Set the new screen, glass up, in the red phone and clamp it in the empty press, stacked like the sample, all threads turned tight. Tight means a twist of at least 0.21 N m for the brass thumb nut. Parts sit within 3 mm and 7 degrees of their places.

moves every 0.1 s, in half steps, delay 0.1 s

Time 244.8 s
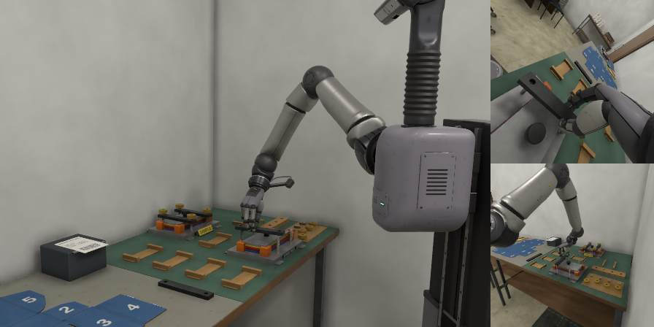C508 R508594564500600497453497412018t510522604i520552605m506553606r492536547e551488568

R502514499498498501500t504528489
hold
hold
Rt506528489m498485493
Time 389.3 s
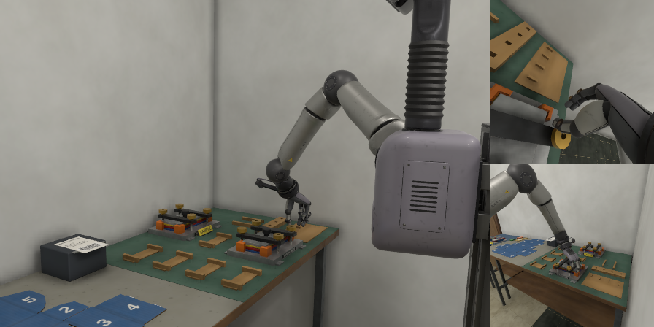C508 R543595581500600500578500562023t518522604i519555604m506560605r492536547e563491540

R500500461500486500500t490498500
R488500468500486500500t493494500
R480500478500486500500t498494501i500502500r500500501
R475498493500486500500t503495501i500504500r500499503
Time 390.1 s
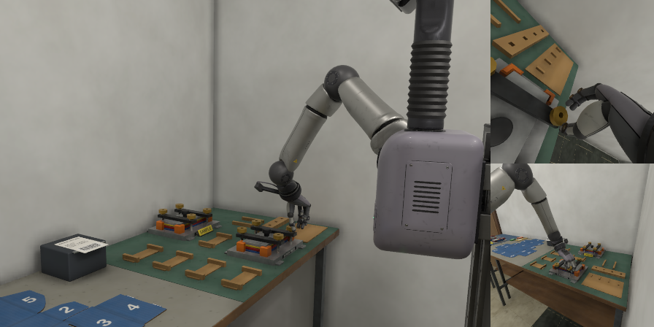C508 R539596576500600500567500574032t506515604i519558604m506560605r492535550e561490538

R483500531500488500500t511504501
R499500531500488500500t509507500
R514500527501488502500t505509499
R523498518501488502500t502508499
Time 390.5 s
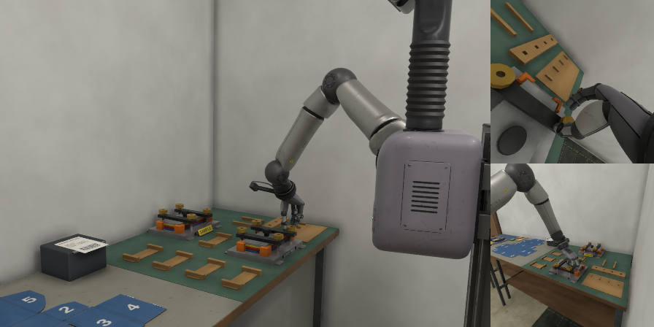C508 R536596581500600500561500579032t516514605i519559604m506560605r492535550e562492540

R529498507502486499500t499506499e511488495
R531498495502486499500e508484492
R530498484502486499500t495504499
R524498474500488500500t494500500
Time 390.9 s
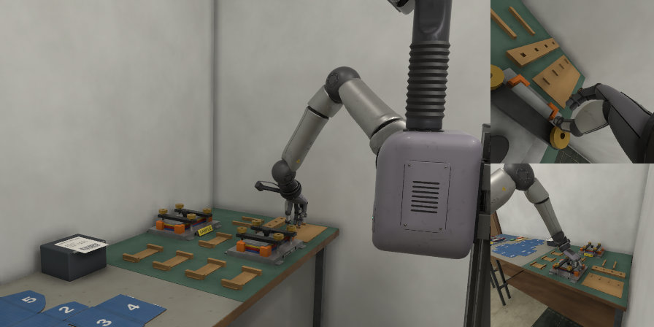C508 R540596583500600500555500584025t520522603i519559604m506560605r492535550e563489539

R513498466500488500500t492497501
R502500464500486500500t490493501
R488500468500486500500t491490502
R477500477500486500500t494488502
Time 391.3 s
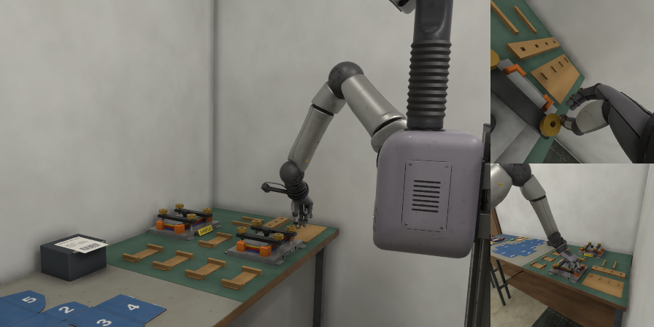C508 R543596579500600500550500587019t513527602i519559604m506560605r492535550e564487537

R469500490500486500500t498488502
R466500502500486500500t501491501
R467500510500488500500t503495500
R471498517500488500500t505498500
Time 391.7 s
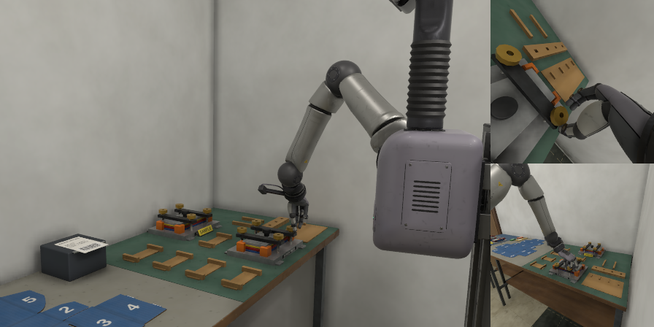C508 R539596576500600500542500591032t505515604i519559604m506560605r492535550e562487536

R477498521500488500500t507501500
R487498525500488500500t508505501
R500500529500488500500t508508500
R514500527500486500500t506510500
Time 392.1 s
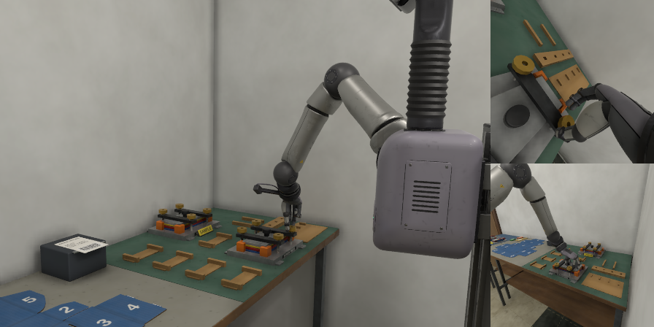C508 R535596579500600500535500593039t509508604i519559604m506560605r492535550e561488537

R524500520500486500500t503512499
R533498510502486499500t499513499
R536498497502488499500t496511499
R534500483500488500500t492508499
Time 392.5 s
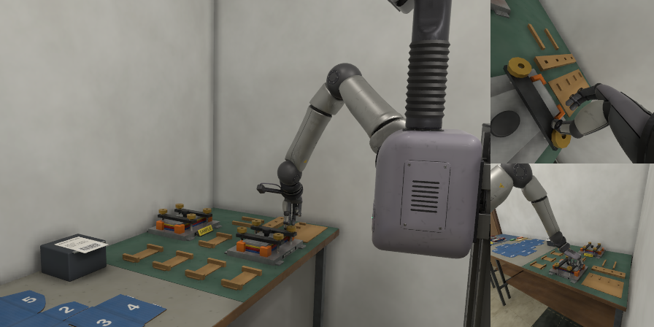C508 R537596583500600500527500596028t521519604i519559604m506560605r492535550e564488538

R526500471500488500500t490502500
R515500465500486500500t490496501
R502500466500486500500t490491502
R488502473500486500500t492487502
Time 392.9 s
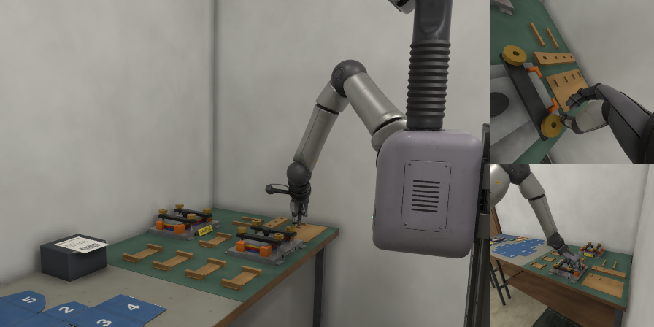C508 R541596581500600500521500598016t515531602i519559604m506560605r492535550e566486537

R476500480500486500500t496487502
R467500489500486500500t500488501
R464498498500488500500t503492501
R463498505500488500500t506494501
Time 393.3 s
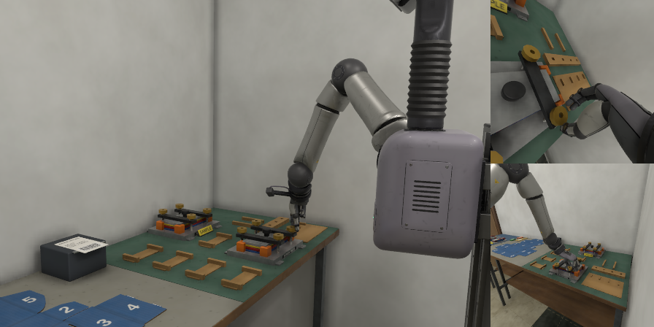C508 R538596577500600500513500599029t504518604i519559604m506560605r492535550e565486537

R469498514500488500500t508499501
R478498520500488500500t509504501
R493500525500488500500t507507500
R506498528500488500500t505510500
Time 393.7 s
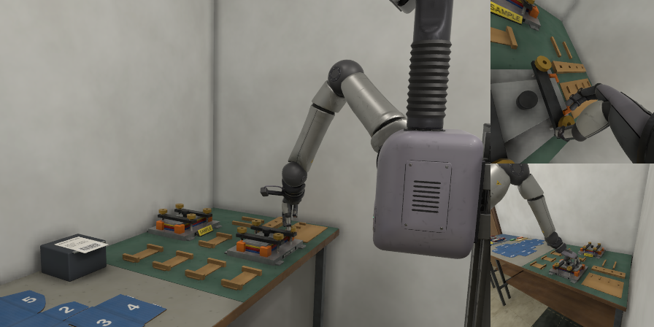C508 R533596579500600500505500600039t510508605i519559604m506560605r492535550e563487537

R518498525500486500500t502510499
R526498519502486499500t499511499
R533498511502488499500t496513499
R538500501502488499500t492514499
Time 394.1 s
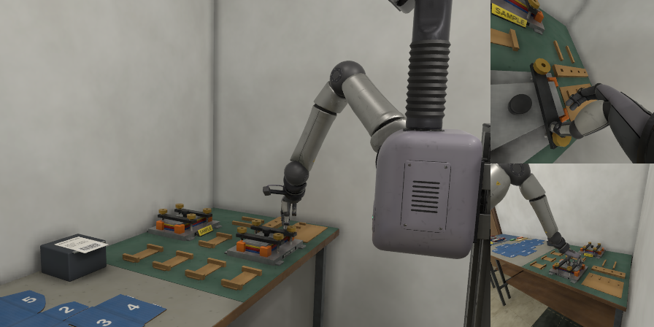C508 R534596582500600500498500600037t521509605i519559604m506560605r492535550e566487538

R537500490500488500500t488514498
R533500481500486500500t485512498
R526500475502486499500t479509499
R517500475501486497500t475504500
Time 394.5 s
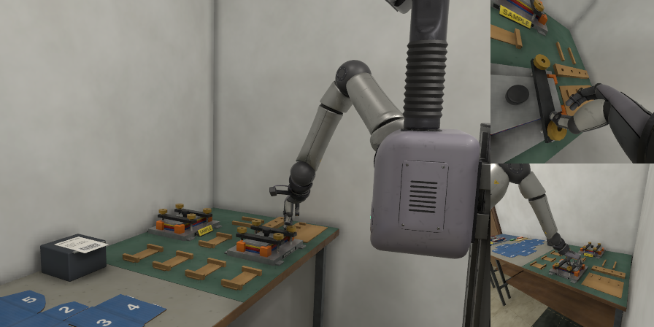C508 R536596581499600500491500600025t531522603i519559604m506560605r492535550e571486539

R508500474501486497500t473500500
R499500478499486498500t471494500
R492500482499486498500t470489500
R488500488499484498500t470485501
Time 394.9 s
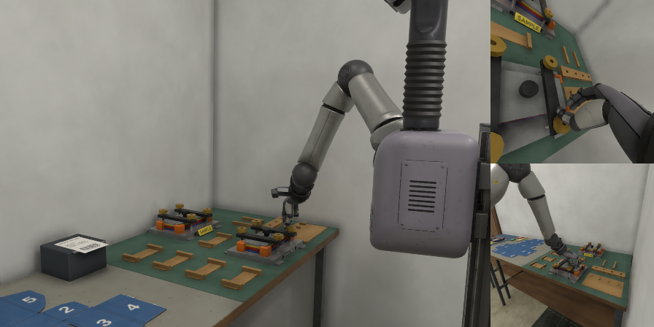C508 R535596578499600501484499599014t525533601i519559604m506560605r492535550e572486539

R487498495499484498500t472481501
R492498506500486500500t473478500
R498498514500486500500t476476499
R505498515t478476498
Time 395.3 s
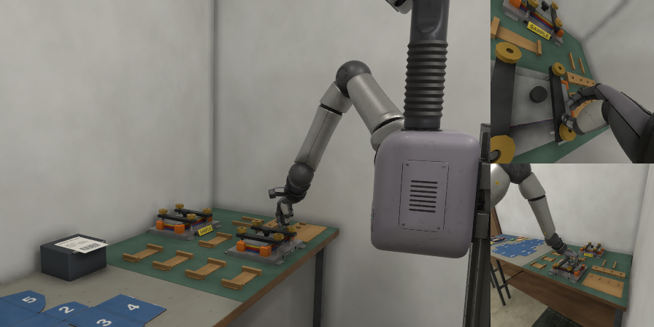C508 R530596578500600500475500597017t511529602i519559604m506560605r492535550e570487539

R511500510499492498500t480478497
Rt482481497
Rt483482496
Rt484483496
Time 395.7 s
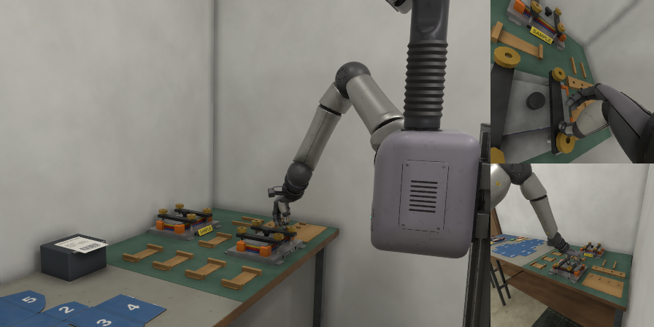C508 R529596581499600500471500596029t509518604i519559604m506560605r492535550e570487540

hold
hold
R517500495t482486496
R522500501499496498500t483486497
R528500509499492498500t484487497
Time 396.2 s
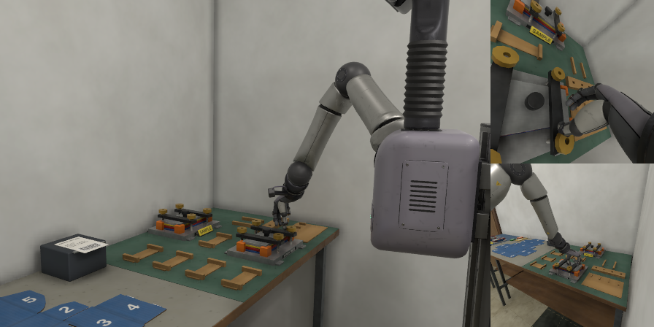C508 R529596581499600500471500596030t509517604i519559604m506560605r492535550e570487540

R538500512501488497500t484487497
R543502509501486497500t483489497
R548502500501484497500t483490497
R551504491499484498500t479491497
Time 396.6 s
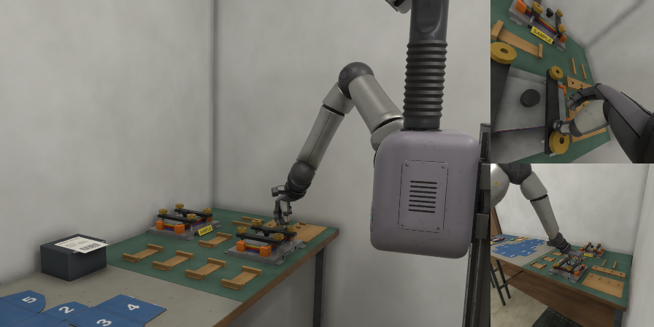C508 R531596583499600500465499594032t520515604i519559604m506560605r492535550e575487541

R547504482499484498500t476490497
R541504473499484498500t473488498
R529504467499484498500t472484499
R515506465499482498500t472478500
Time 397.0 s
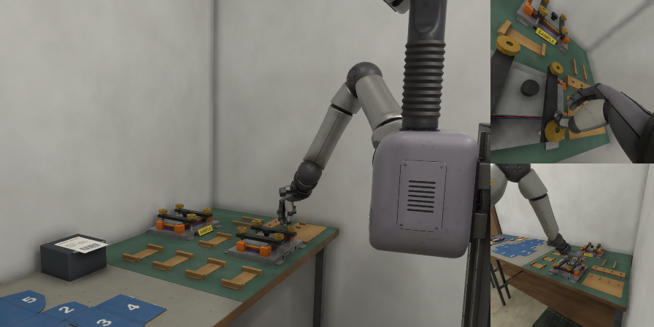C508 R534595581499600501459499591017t524529600i519559604m506560605r492535550e581487542

R502506466499484498500t474472501
R495506465499484498500t479468502
R509508465t481465502
R528508466t484465502
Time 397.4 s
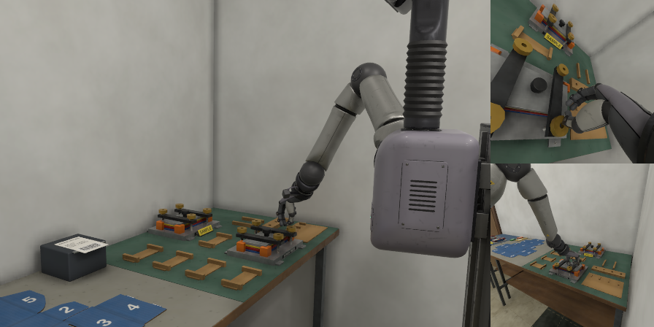C508 R532595579499600501451498587011t510536597i519559604m506560605r492535550e581487542

R535508469t488463503
Rt489462504
Rt489460505
hold
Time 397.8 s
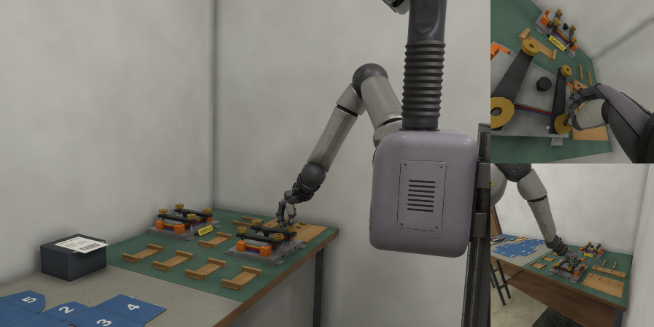C508 R533596577499600502450498586006t510541595i519559604m506560605r492535550e583487543

Rt490459506
Rt490459506
Rt492459506
Rt493458506
Rt494458506
Rt498474510i500498501m499496501r500499506
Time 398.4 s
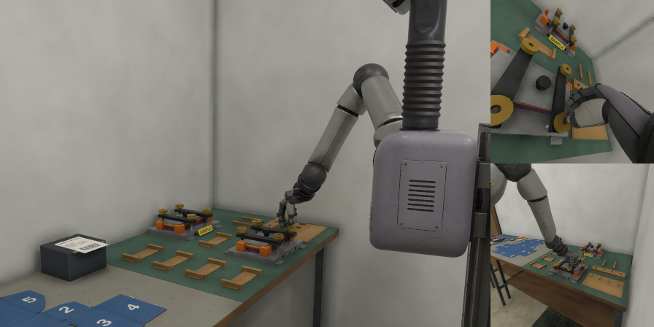C508 R534596578499600502450498587005t513541595i519559604m506560605r492535550e583487543

Rt499477510
R519504474497502497500t499479510i500497501m500495500
R514504478497504499500t498480509i500496500m500494499
R511504480497504499500t497482510i500495500m500494500
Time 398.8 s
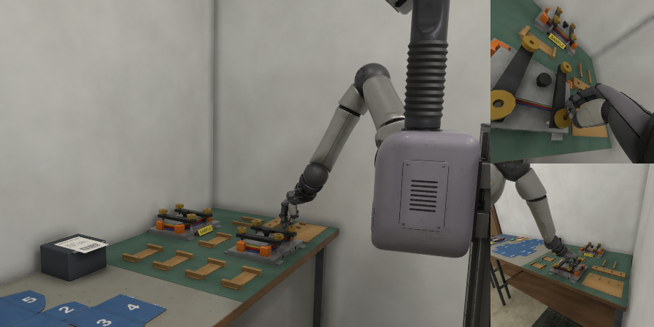C508 R535596577499600501451498587000t516548595i519556606m505555605r492534556e583487543

R511502480497504499500t497482510i500495500m500495500
R510502483t497483510i500494500m500495500
R509504485497504499500t497484509i500492499m500494500
R509504485497512499500t497485509i500491499m500499500
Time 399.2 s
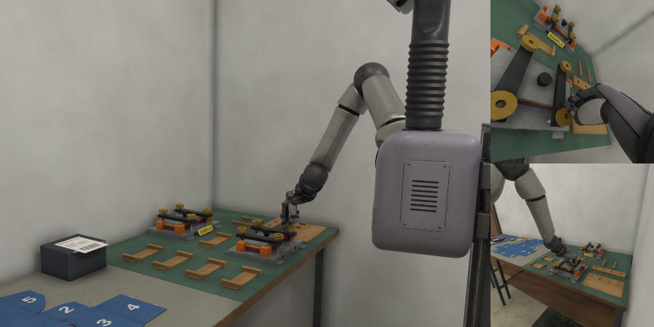C508 R535596576500600501453499588000t515551596i520555607m505550606r492534556e582487542

R509504485497528499500t497486508i499489499
R509506485497548499500i499488498
R508506488497570499500t497488505i498489497m500494498
R510506487497586499500t499497500i496485494m499489495r500500498e424500477
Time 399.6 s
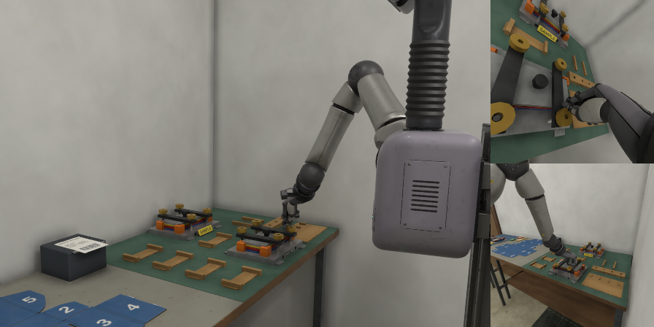C508 R535596576500600501469499595000t516552599i523553608m505551607r492534556e578486541

R510506487498594501500t500507495i494481492m499484492e428508480
R511506486498596501500t500510493i494480492m499483491r500500497e440514487
R511504486497596499500e453522497
R508504483497588499500r500500498e465526505
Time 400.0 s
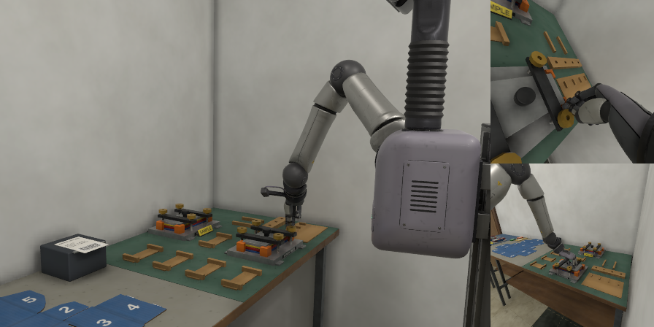C508 R535596576499600501522499598000t513553597i520548606m504550606r492534553e566486537

R505504482497576499500r500500498
R504502481497556499500r500500498
Rr500500498
Rr500500498
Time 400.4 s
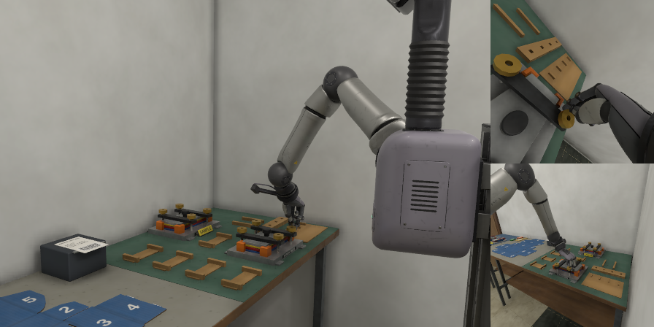C508 R536596577500600501558499581000t512553597i519546605m503550606r492534551e561490538

Rr500500498
Rr500501498
hold
R502502479498502501500t503508495i497486494
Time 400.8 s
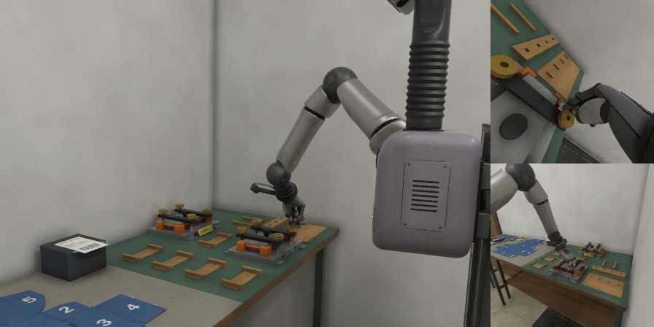C508 R536596577500600501561499579000t512553597i519546605m503550606r492535548e561490538

R500498480t502498500i499493496m501490494r500500501
R501496482t501478506i501506499m502503498r500499505
R501490482t500464508i501514500m501512499r500499507
R499484483t500463509i501513501m501514500r500499505
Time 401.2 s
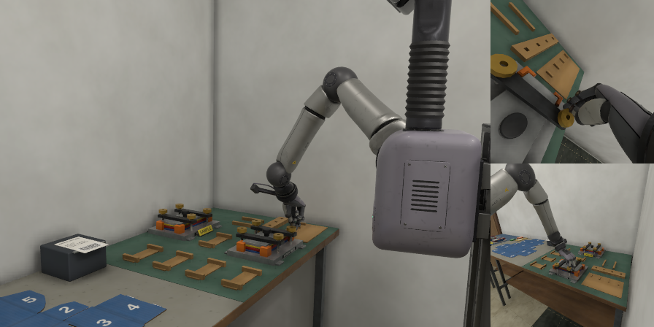C508 R537596576500600500561500579000t514551595i520552605m504554604r492534552e561490538

R497476484t499457510i501512501m501511501r500500503
R491472480t497454508i500505500m501504500
R491478480500494500500t496451505
R498492496500486500500t498476500
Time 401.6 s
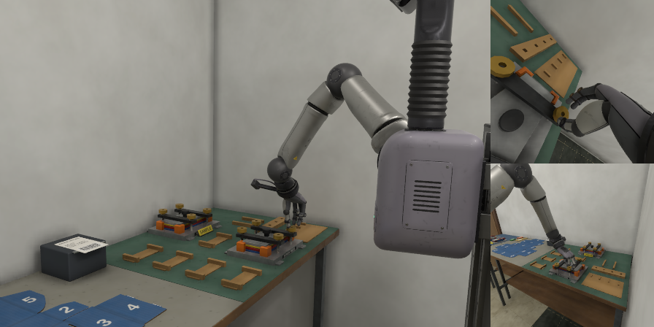C508 R536592573500600500561500580043t513507605i520563605m505564605r492534555e563488537

R502500505500478500500t499503500
R505506502500472500500t501514501
R502512495500474500500t500514500
R501518493500480500500t500508500
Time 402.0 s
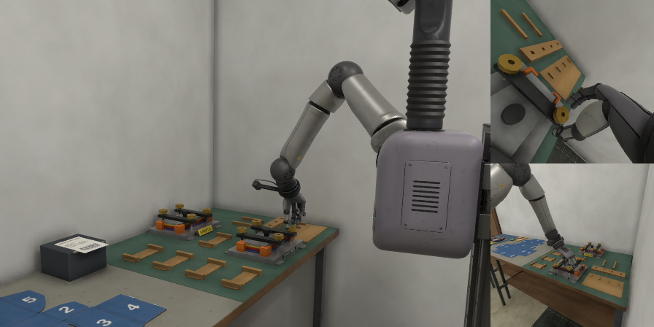C508 R537593575500600500551500586041t513510605i520563605m505564605r492534555e564487537

R501520497500488500500
R500516500
R500510500
hold
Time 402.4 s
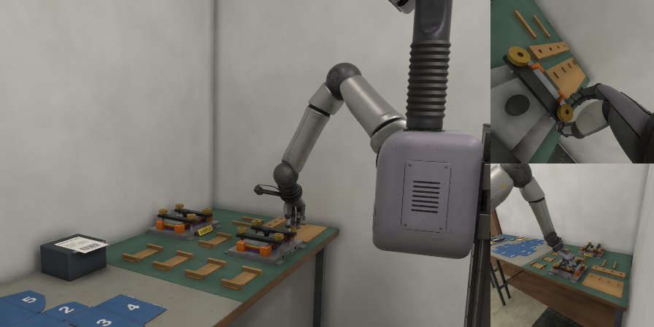C508 R537596574500600500544500590036t513515605i520563605m505564605r492534555e563488537

hold
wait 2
R501498497500502500500t500505500i500495500m500495500
hold
R499498498500504500500t500505500i500495500
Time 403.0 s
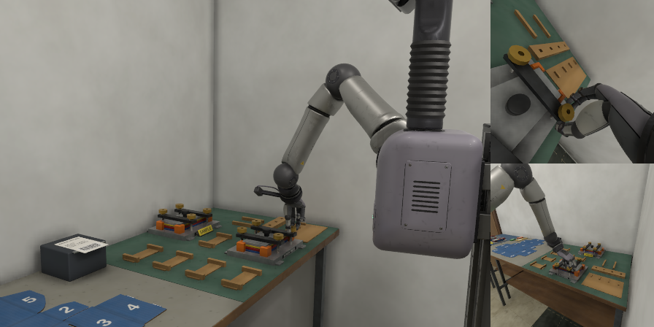C508 R537597574500600500544500590034t513516605i520562605m505563605r492534555e562489538

R499498498500504500500t500505500i500494500m500495500
R499498498500504500500t500505500i500499500
R499498498500504500500t500500499m500495500
R499498498500504500500t500507498i499495499m500498499
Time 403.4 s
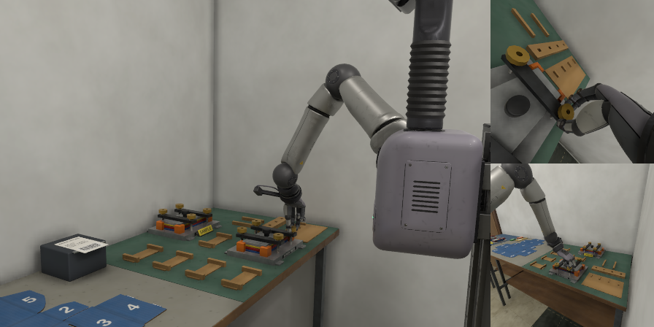C508 R537597574500600500547500588025t513520605i520558606m505557605r492534555e562489538

R501498497500506500500t501517495i498489497m500494497r500500498
R501498497500518500500t502522493i498487496m499492496
R501498497502534499500r500500497
R499498498502556499500m500492497
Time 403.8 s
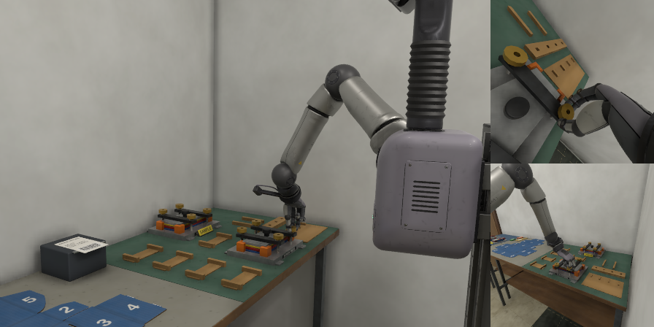C508 R537597574500600500550500586022t512522604i520557605m505556604r492534554e562489538

R499498498500572500500r500500498
R501498497500570500500t505520494r500500498
R500498496500560500500t508521493i498489497r500500498
R500498496500538500500t510524491i498488496m499490496r500500498
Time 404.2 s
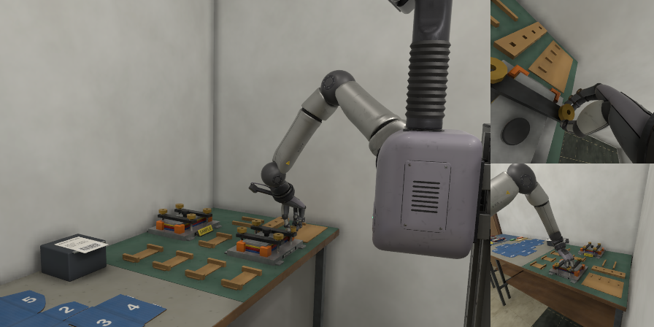C508 R536597574500600500580500560020t507523604i520555605m506555604r492534551e559494540

R500498496t511527490i498487496m499489496r500500498
Rt512527489i497485495m499488495r500500498
Rr500501498
Rt513527489
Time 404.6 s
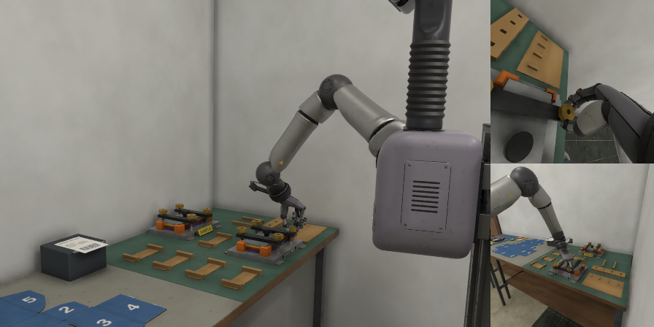C508 R536597574500600500587500550019t507524603i521555605m505555604r492534549e559495541

hold
hold
R501498497500510500500r499501499
R501498497500520500500
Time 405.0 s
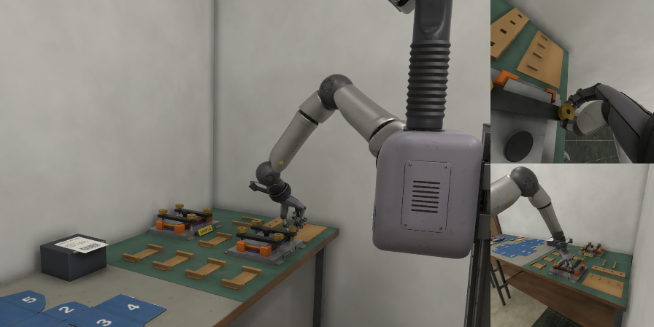C508 R536597574500600500587500550019t508524604i520556605m505555604r492535548e559495541

R501498497500528500500t513528488
R501498497500530500500
hold
R501498497500512500500
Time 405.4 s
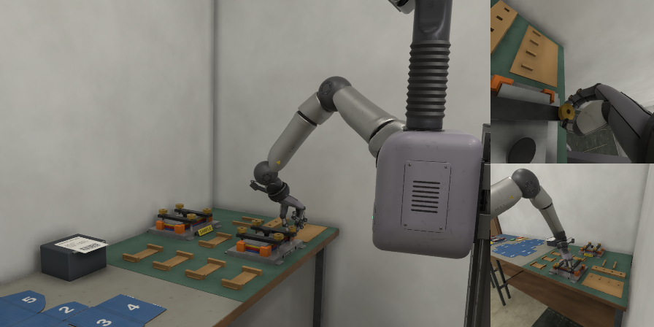C508 R536597574500600500593500537019t509524604i520556605m505555604r491536547e558497542

hold
Rt514528488i497484494
hold
hold
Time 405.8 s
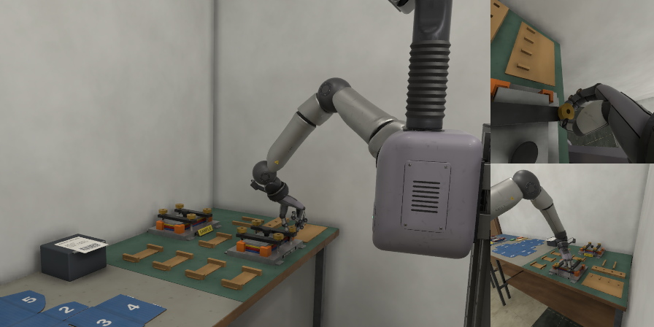C508 R536597574500600500594500534019t509524604i520556605m505555604r491536547e558497542

R500498500
hold
R500498500500510500500
R500498500500520500500
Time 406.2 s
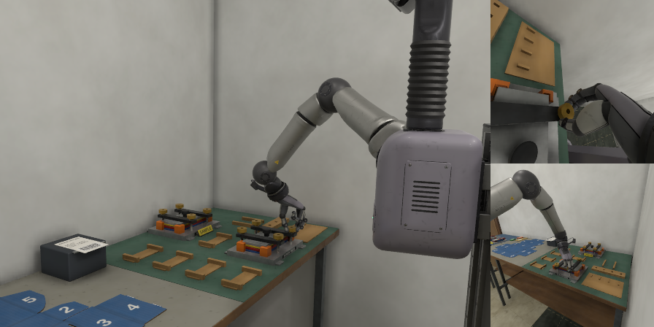C508 R536597574500600500594500534019t511523604i520556605m505554604r491536547e558497542

R500498500500528500500
R500498500500530500500
R500498500501522502500
Rt514528487
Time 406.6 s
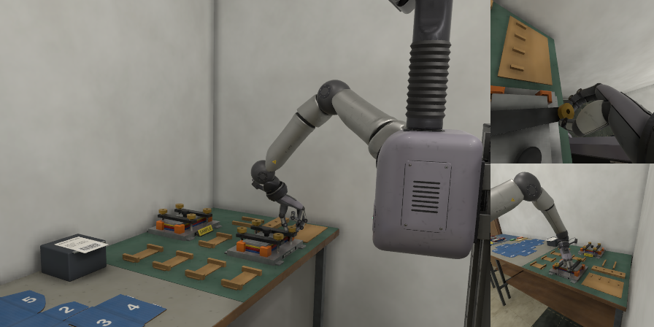C508 R536597574500600500598500520019t511523604i520556605m505554604r491536547e558499543

hold
hold
R500498500500512500500
R500498500500522500500
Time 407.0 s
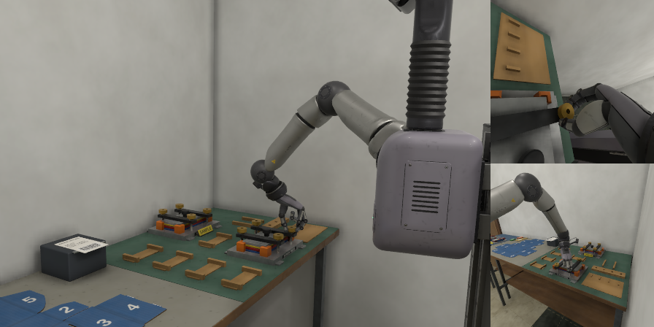C508 R536597574500600500598500518020t511523604i520556605m505554604r491536547e558499543

R500498500500530500500
R500498500500530500500
R500498500500522500500
hold
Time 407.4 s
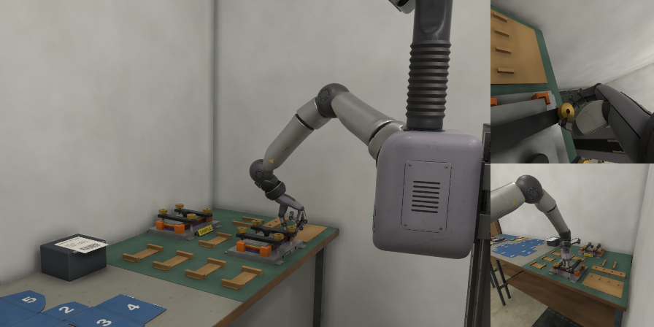C508 R536597574500600500600500503020t511523604i520556605m505554604r491536547e558502544

hold
hold
R502498499502512499500
R500498500502522499500
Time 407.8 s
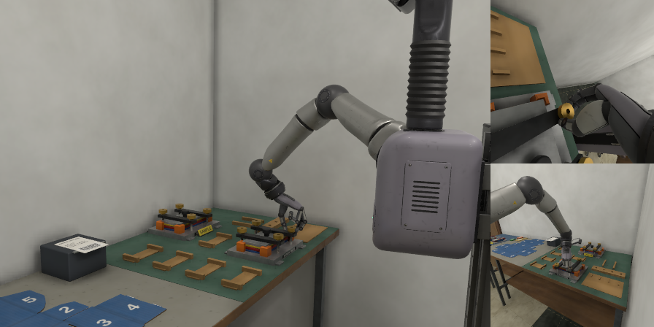C508 R536597574500600500600500500020t511523604i520556605m505554604r491536547e558502544

R500498500500528500500
R500498500500530500500
hold
hold
